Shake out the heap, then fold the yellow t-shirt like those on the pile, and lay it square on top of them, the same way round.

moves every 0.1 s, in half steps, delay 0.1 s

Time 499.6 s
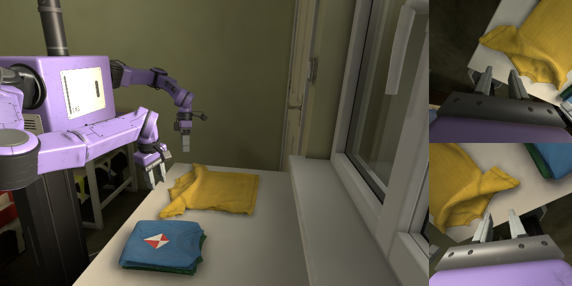C519 R457600441507598516437517424036e412543359 L472600513501598482529483406037e432530595

R510506538501552505500e531508530 L490506462501448505500
R507510539501552505500e530510532 L489510461501448505500
R507512539501552505500e530508532 L490512462501448505500
R510516538501554505500e531508535 L492516463500446507500
R510518538503554507500e527508533 L493518461500446507500
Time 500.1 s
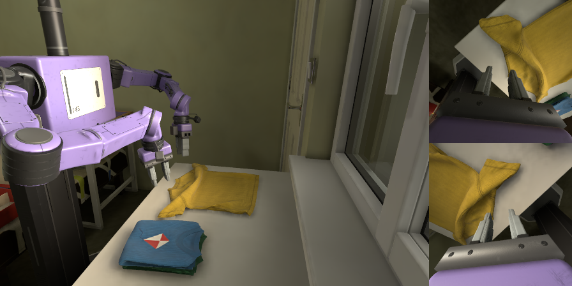C519 R459602449509599513413514452036e418544365 L470601505503599484561486422037e438533591

R509522536503554507500e526510534 L493522461500446507500
R509526536501552505500e525512536 L495526462501448505500
R509530536501552505500e524514538 L495532462501448505500
R508534537501550505500e521516538 L497534463501448505500
R508532533502544504500e517516534 L498532468500456504500
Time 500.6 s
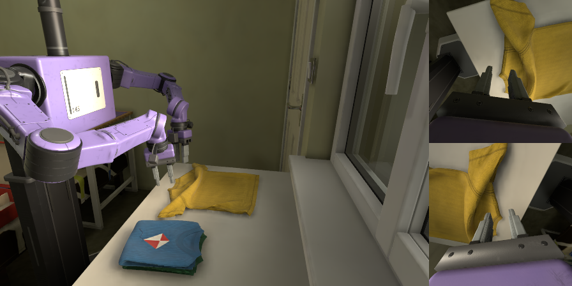C519 R461607456509599511401510486036e423547373 L469607498504599486585489449037e444537584

R506526525502536504500e512514526 L499526474500464504500
R502518515 L499518483499478502500
hold
R501504503500504500500
L500500500
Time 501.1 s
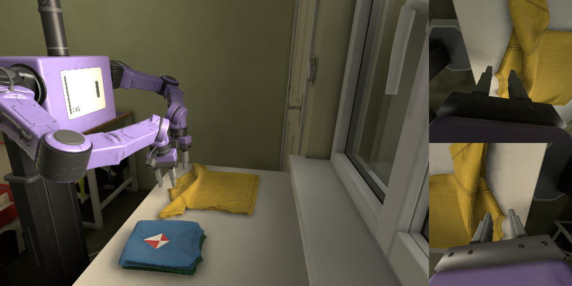C519 R462611459509599511400509502036e425548376 L469610494505599487592491463037e446539581

hold
hold
R505510499496496502500 L505510499504502500500
R511522497493494503500 L511520497509506501500
R515534498490490506500 L515530495512510500500
R515538498490490506500 L516536496513510501500
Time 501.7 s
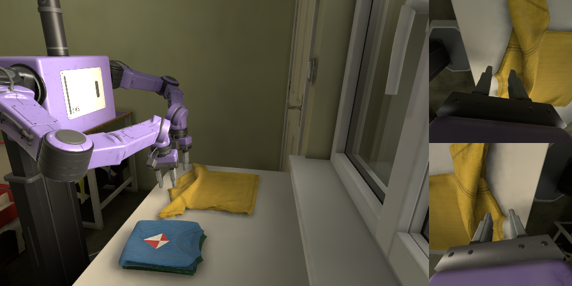C519 R463613459508599509400508501036e426549378 L470612494504599489592492461037e448540579

R512540496491492504500e505516524 L513538498509508501500
R508538498e500520516 L510538499
R504528498 L504528500
R503516499
hold
